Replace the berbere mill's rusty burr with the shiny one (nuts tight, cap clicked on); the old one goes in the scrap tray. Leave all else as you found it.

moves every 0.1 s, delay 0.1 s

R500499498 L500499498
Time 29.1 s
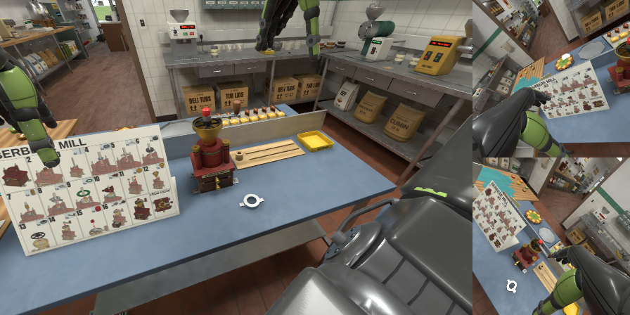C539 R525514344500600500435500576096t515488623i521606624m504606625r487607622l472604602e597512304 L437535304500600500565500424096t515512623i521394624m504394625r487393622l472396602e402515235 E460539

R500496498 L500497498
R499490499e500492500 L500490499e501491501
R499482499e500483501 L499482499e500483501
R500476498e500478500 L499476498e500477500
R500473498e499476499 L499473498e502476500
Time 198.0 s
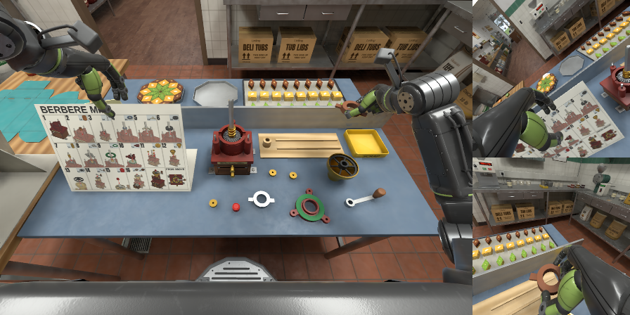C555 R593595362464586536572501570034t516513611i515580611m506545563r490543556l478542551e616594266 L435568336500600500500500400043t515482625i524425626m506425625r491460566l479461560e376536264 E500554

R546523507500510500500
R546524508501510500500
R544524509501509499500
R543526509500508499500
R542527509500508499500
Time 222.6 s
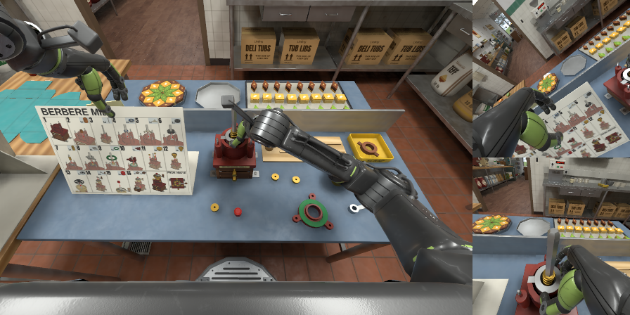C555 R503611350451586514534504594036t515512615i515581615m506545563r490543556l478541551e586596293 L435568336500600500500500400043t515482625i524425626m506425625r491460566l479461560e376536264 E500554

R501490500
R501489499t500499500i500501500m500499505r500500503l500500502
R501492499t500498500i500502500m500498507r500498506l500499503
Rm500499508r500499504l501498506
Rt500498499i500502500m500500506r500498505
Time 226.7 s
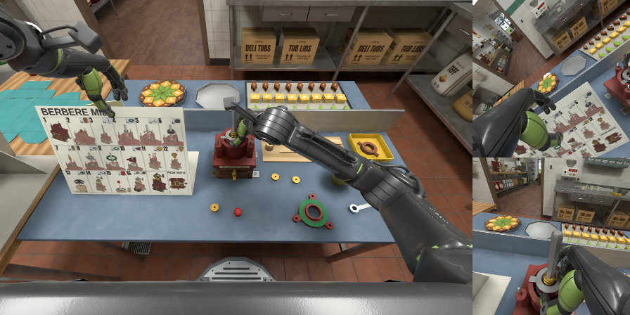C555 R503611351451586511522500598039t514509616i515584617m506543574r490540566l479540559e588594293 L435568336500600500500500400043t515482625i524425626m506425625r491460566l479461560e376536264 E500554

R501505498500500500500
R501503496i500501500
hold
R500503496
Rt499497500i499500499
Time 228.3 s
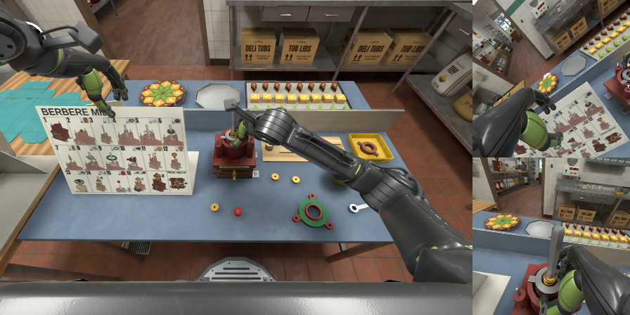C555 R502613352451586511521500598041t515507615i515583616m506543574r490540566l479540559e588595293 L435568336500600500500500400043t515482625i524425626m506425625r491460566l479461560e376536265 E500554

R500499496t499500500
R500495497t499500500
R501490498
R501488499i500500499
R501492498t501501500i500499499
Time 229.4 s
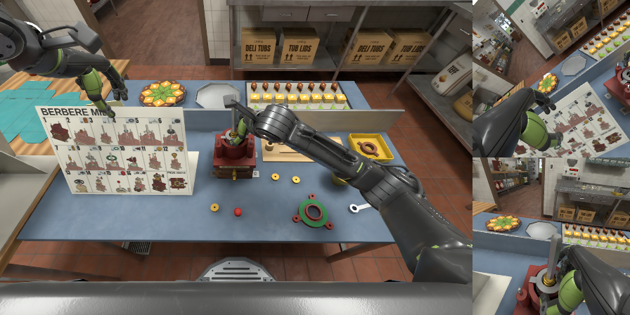C555 R503609351451587510521500598039t515510615i515584616m506543574r490540566l479540559e588594294 L435568336500600500500500400043t515482625i524425626m506425625r491460566l479461560e376536264 E500554

R500509499
R500509499
R501505498
R501502496
R501502496t499499500
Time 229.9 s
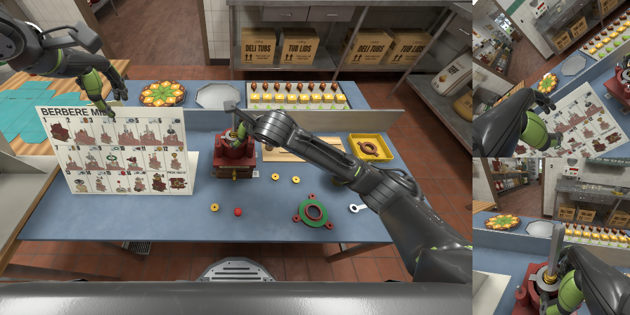C555 R502613351451586511521500598038t516510615i515584616m506543574r490540566l479540559e588596292 L435568336500600500500500400043t515482625i524425626m506425625r491460566l479461560e376536264 E500554

R501502496t499498500
R501502496
Rt499497500
R501502499
R501502501t498496501e499497503
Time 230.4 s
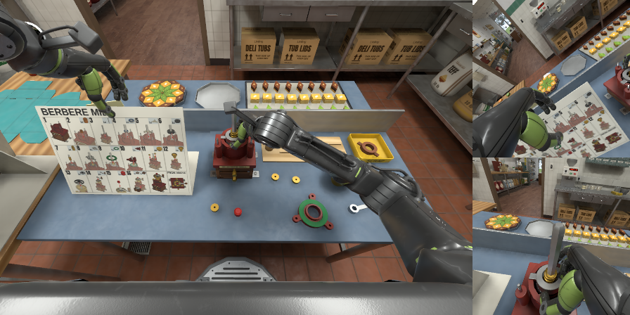C555 R502613351451586511521500598038t516511615i515585616m506543574r490540566l479540559e588596292 L435568336500600500500500400043t515482625i524425626m506425625r491460566l479461560e376536264 E500554

R500502502
R500502502t498497501
R500502502
hold
R501502500i500501501
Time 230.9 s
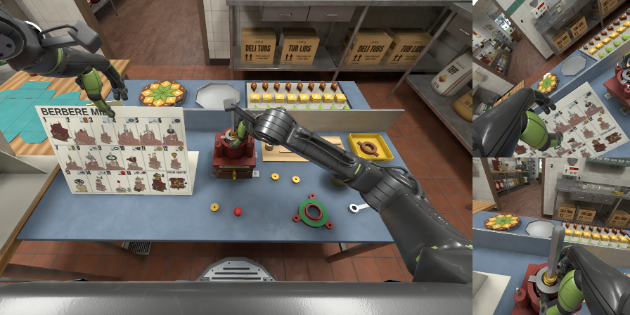C555 R502612352451586510521500598040t515508616i515583616m506543574r490540566l479540559e588595293 L435568336500600500500500400043t515482625i524425626m506425625r491460566l479461560e376536264 E500554

R501502499
R501502497t499500500i500502501
R501502495
R501499496t499500500i499502501
R501495497i499501500
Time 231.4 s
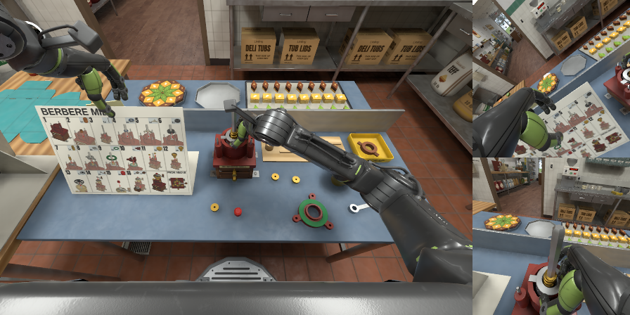C555 R502612352451586511521500598040t515509616i516585617m506543574r490540566l479540559e588595293 L435568336500600500500500400043t515482625i524425626m506425625r491460566l479461560e376536264 E500554

R500490498
R500488499t500501500
R501492499i500499500
Rt501501500
R501498499500501500500
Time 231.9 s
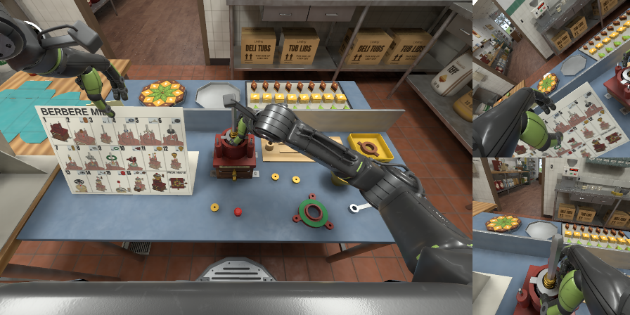C555 R502609351451587510521500598040t514509616i515585617m506543574r490540566l479540559e588594294 L435568336500600500500500400043t515482625i524425626m506425625r491460566l479461560e376536264 E500554

hold
hold
R504483498t500498503i500503505
R509471497500499500500t500489508i500516508
R525481491500498500500t497481507i501517507e523488495
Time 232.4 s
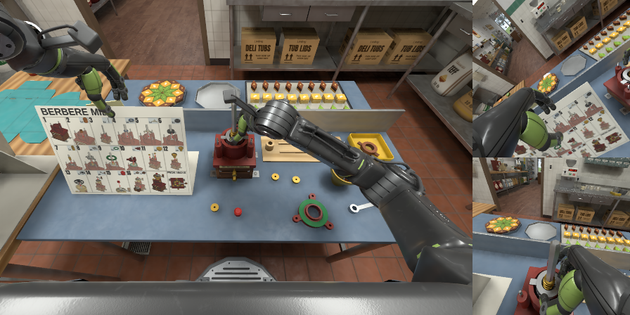C555 R503604351451586511522500598042t515508617i514587620m506543574r490540566l479540559e588593295 L435568336500600500500500400043t515482625i524425626m506425625r491460566l479461560e376536264 E500554

R541499484500496500500t499483504
R548511479501495500500t503489500i501506499
R546517476500495499500t502496499
R543518474500495499500
R541519472500495500500t499499500
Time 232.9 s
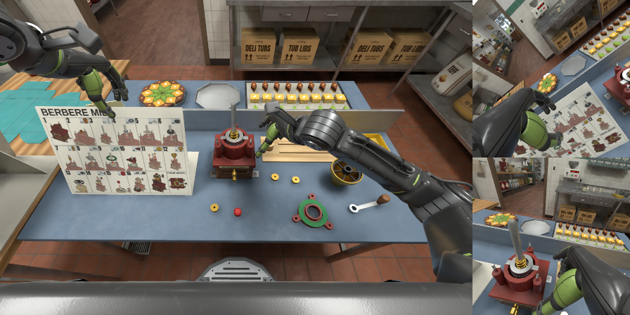C555 R524607341452587507514499599070t516489623i515605624m506543574r490540566l479540559e607590282 L435568336500600500500500400043t515482625i524425626m506425625r491460566l479461560e376536264 E500554

R539520471500494500500
R539520470500494499500
R538521469500494499500e535466454
R537521468501494500500
R536522467501495500500
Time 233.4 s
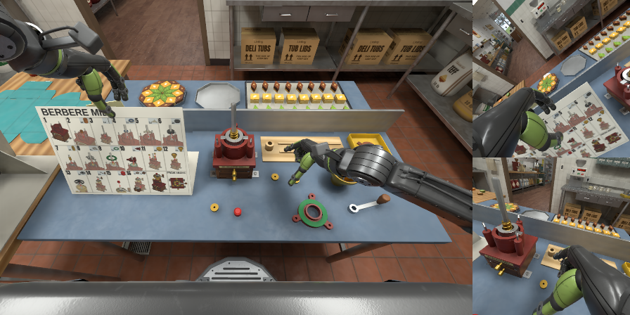C555 R545619325452588503503499600071t515488623i515605624m506543574r490540566l479540559e629578257 L435568336500600500500500400043t515482625i524425626m506425625r491460566l479461560e376536264 E500554

R534522465500495499500
R532523465500495499500
R530525466500495500500
R526528470500496500500
R519528475500497500500
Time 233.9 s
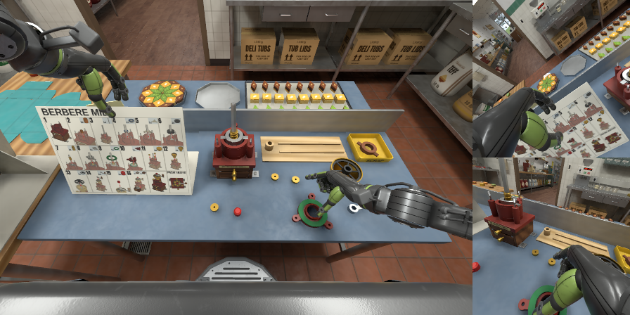C554 R563632307453588499494498600071t515488623i515605624m506543574r490540566l479540559e637555240 L435568336500600500500500400043t515482625i524425626m506425625r491460566l479461560e376536265 E500554

R510518484499498500500
R504506494
hold
hold
hold
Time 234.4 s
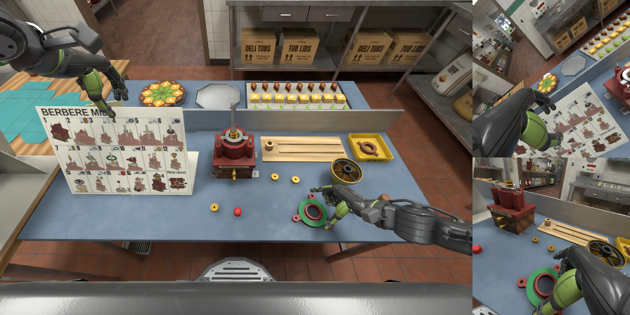C554 R567639302453588497492499600071t515488623i515605624m506543574r490540566l479540559e637552238 L435568336500600500500500400043t515482625i524425626m506425625r491460566l479461560e376536265 E500554

hold
R499499499
hold
hold
R499499499
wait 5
R499510499501500499500
R499521499
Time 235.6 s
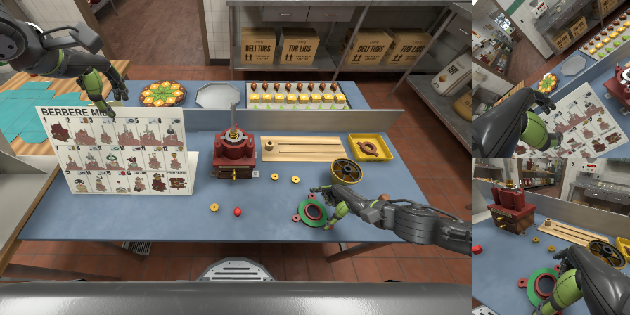C554 R566639302453588498492498600071t515488623i515605624m506543574r490540566l479540559e637552238 L435568336500600500500500400043t515482625i524425626m506425625r491460566l479461560e376536265 E500554

R500524499
R500520499
R500511499
hold
hold
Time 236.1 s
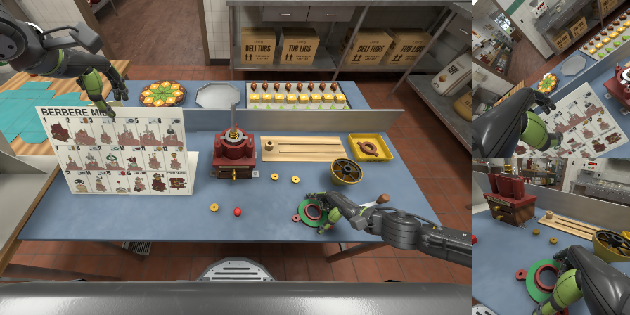C554 R566649302453588498492498600071t515488623i515605624m506543574r490540566l479540559e637562239 L435568336500600500500500400043t515482625i524425626m506425625r491460566l479461560e376536265 E500554

hold
Rt500515501i500489501
hold
R500499499499499500500t500508501i500492501
hold
R500498499500500500500t500505501i500491502m500500499r500500499l500500499
R500499499t500511502i500487503m500500497r500500497l500500497
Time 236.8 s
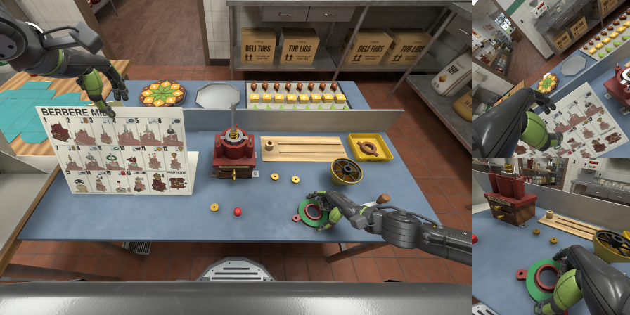C554 R566649302453588497491499600060t515496624i515599625m506543574r490540566l479540559e637561239 L435568336500600500500500400043t515482625i524425626m506425625r491460566l479461560e376536265 E500554

Rt500513502i500486502l501500497
Rt500514502i500486502m500500497r500500497
Rm500500497r500500497l501501498
Rm500500497l500500498
Rm500500497r500500497l500500498
Rm500500497r500500497l500500498
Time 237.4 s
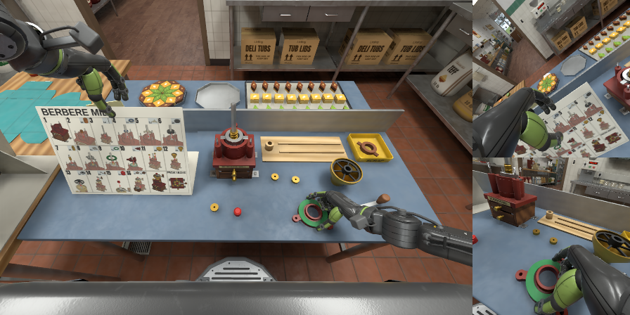C554 R566649302453588497492498600058t515497625i515597625m506543569r490540561l479540555e637561239 L435568336500600500500500400043t515482625i524425626m506425625r491460566l479461560e376536265 E500554

hold
R500500498m500500497r500501497l500501498
hold
hold
Rt499513501m500501498r499501499l500501499
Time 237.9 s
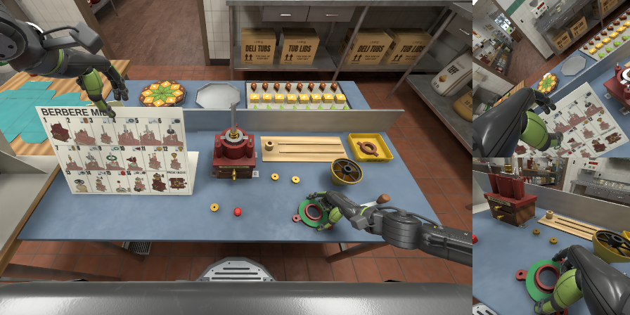C555 R567649302453588498491498600058t515497625i515598625m506543564r490541557l478541552e637561239 L435568336500600500500500400043t515482625i524425626m506425625r491460566l479461560e376536265 E500554

hold
Re500503496
Rm500501499r500502499
Re499507492
hold
R500500499e499507491
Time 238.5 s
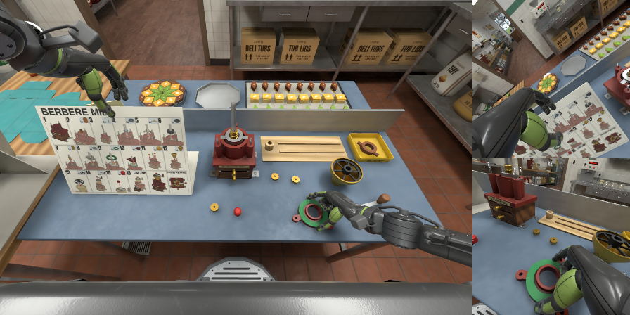C554 R566648301453588497491499600059t515497625i515598625m506545562r490543556l478542551e637563237 L435568336500600500500500400043t515482625i524425626m506425625r491460566l479461560e376536265 E500554

Re499508489
Re498509489
Re498509489
Re497511488
Re496512487
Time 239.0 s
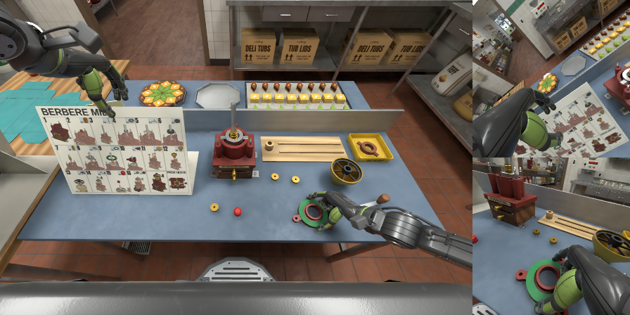C554 R566649302453588497491499600059t515497625i515598625m506545562r490543556l478542551e636567232 L435568336500600500500500400043t515482625i524425626m506425625r491460566l479461560e376536265 E500554

Re495513486
Re494515484
Re493516484
hold
hold
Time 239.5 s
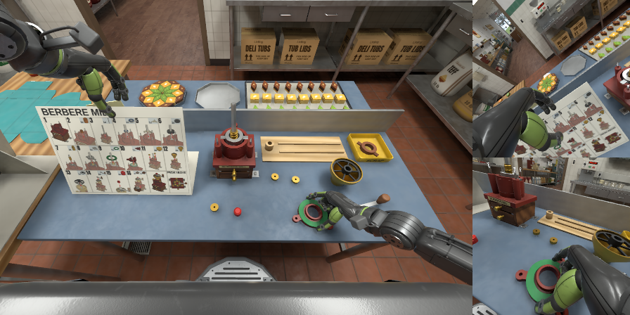C554 R566649301453588497491499600059t515497625i515598625m506545562r490543556l478542551e633575224 L435568336500600500500500400043t515482625i524425626m506425625r491460566l479461560e376536265 E500554

R500500500
hold
hold
R500492500
R500483500
R498473503t501513501
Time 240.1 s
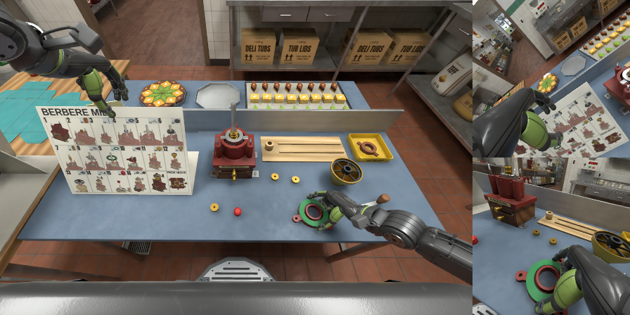C554 R567647302454588497491499600059t514497625i515597625m506545562r490543556l478542551e633574223 L435568336500600500500500400043t515482625i524425626m506425625r491460566l479461560e376536265 E500554

R495466507500499500500
R490462515500497500500
R486461522500496500500
R484463524500496500500e502502521
R484467522500496501500e495525512
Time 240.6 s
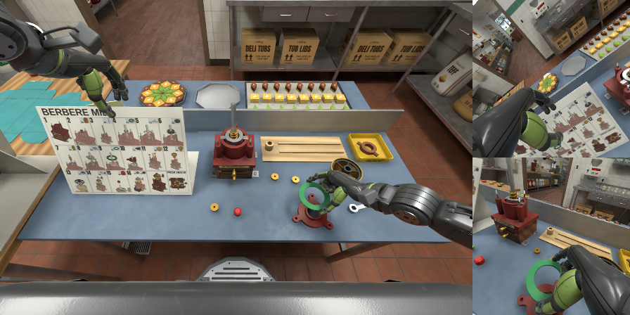C554 R562628309454589495487499599059t515497624i515597625m506545562r490543556l478542551e636564232 L435568336500600500500500400043t515482625i524425626m506425625r491460566l479461560e376536265 E500554

R483469521500496501500e490539513
R481465524501495501500e482549523
R477461527501494501500e478546537
R474460528500493500500e477532551
R473460528500493500500
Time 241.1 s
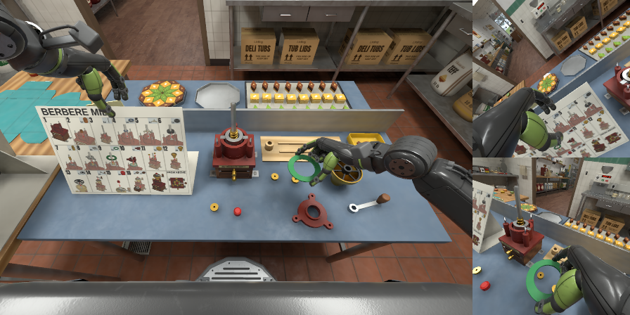C554 R551610322454588491478498597059t515497624i515597625m506545562r490543556l478542551e629584244 L435568336500600500500500400043t515482625i524425626m506425625r491460566l479461560e376536265 E500554

R473460528501493500500
R472461527501493500500
R470462525501493500500
R469464524501494500500
R467465524501494500500
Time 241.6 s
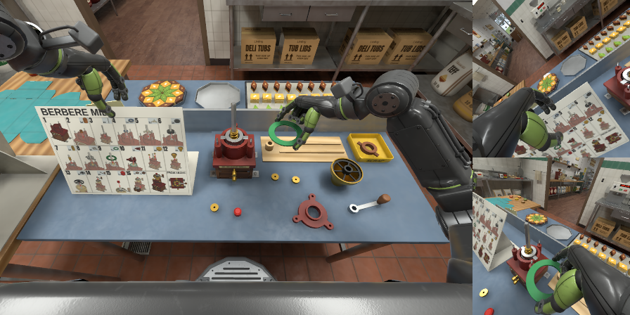C555 R536590337456588484464499593059t515497624i515597625m506545562r490543556l478542551e615589274 L435568336500600500500500400043t515482625i524425626m506425625r491460566l479461560e376536264 E500554

R465466523500494500500
R462469521500494500500
R459473518501495500500
R455481514501495500500
R456492509501496501500
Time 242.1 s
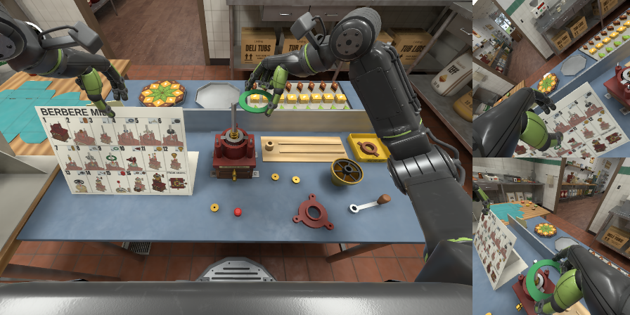C555 R515574349458589480454499589059t515497624i515597625m506545562r490543556l478542551e596580298 L435568336500600500500500400043t515482625i524425626m506425625r491460566l479461560e376536264 E500554

R469514504501498501500
R485534500500499501500
R497543499
R501544499501500500500
R502544499501500500500
